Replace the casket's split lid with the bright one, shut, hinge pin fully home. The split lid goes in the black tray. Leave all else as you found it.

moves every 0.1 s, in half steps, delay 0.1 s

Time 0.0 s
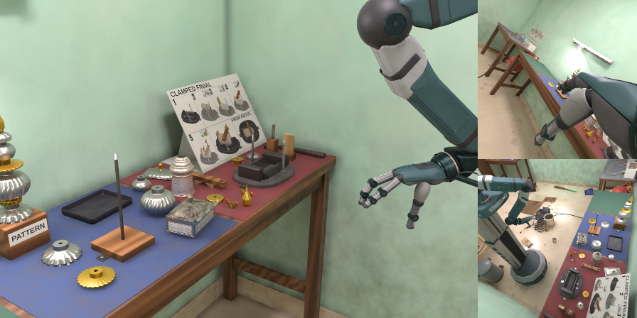C520 R583611476453588490413452491096t515488623i521606624m504606625e570515478

hold
B503500500
B509500500
B518500500
B528500500
B537500500
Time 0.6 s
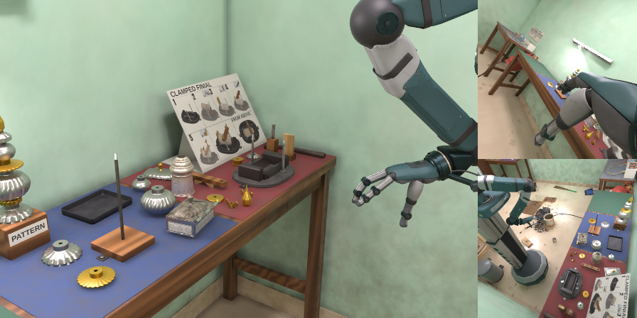C520 R576611479453588491413452491096t515488623i521606624m504606625e564515482

B544500500
B550500500
B556500500
B561500500
B565500500
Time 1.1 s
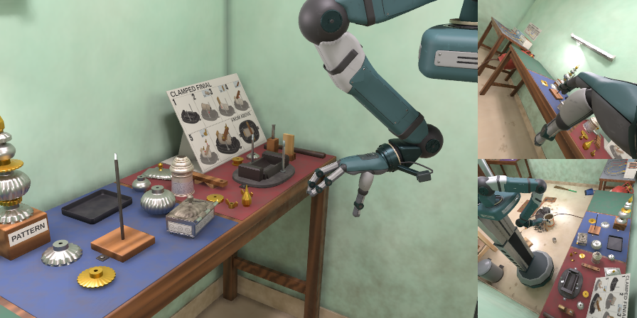C520 R551611493453588490413452491096t515488623i521606624m504606625e538515495

B567500500
B569500499
B568500499
B566500500
B563500500
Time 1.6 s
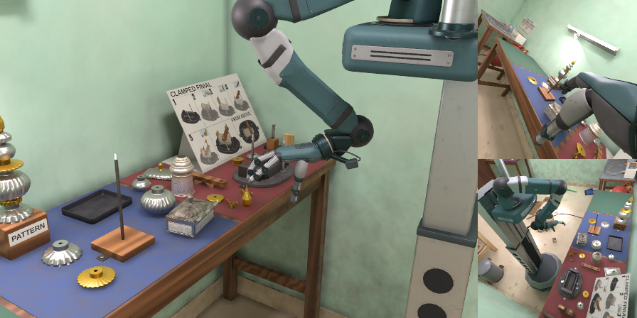C520 R518612511453588490412452492096t515488623i521606624m504606625e506515513

B559500500
B554500500
B548500500
B541500500
B533500500
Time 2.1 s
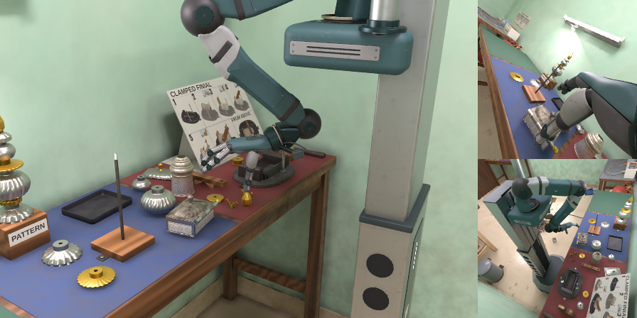C520 R492612524453588490412452492096t515488623i521606624m504606625e480515526

B524500500
B514500500
B506500500
hold
hold
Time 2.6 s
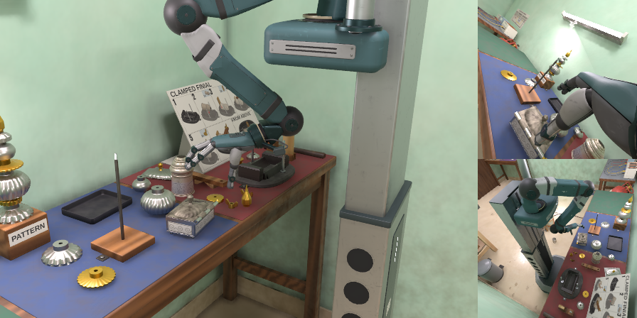C520 R486611527453588490412452492096t515488623i521606624m504606625e474515530

hold
hold
Rm500499500
Ri498500500m500485500
Ri496500500m500453485
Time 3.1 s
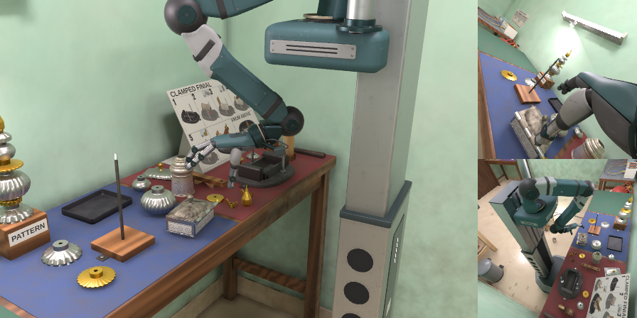C520 R486611527453588490413452492096t515488623i521606624m504603625e474515530

Ri495500500m501445465
Rm502457453
Ri498500500m502481463
hold
hold
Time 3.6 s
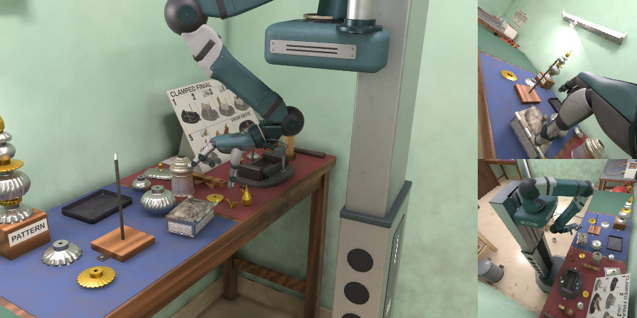C520 R486611527453588490413452492071t515488623i516605624m506544576e474515530

hold
R501502504499502496500t500511501i499489501
R501506509497506489500
R500510515496510480500t500515501i500486501
R500514521497512470500t500512500i500487500
